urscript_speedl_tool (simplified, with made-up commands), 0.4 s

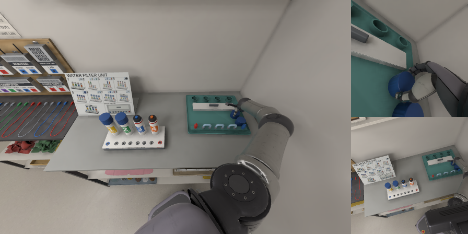R 434 645 550, 0 100 0, 59 0 81, 50, tips 13 8 105, 20 69 105, 5 70 105, -8 35 48. Base. Head -31 52. Camera 690, 0 78 62, 100 0 0

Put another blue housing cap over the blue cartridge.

speedl(in_tool([0.033, -0.037, -0.068, 0.01, -0.01, -0.03]), a=5)
rq_move(144)
set_thumb([0.000, 0.000, 0.000])
set_index([0.000, 0.000, 0.000])
set_middle([0.000, 0.000, 0.000])
set_ring([-0.003, 0.002, -0.002])
set_base([0.000, 0.000, 0.000])
set_head([0.00, 0.00])
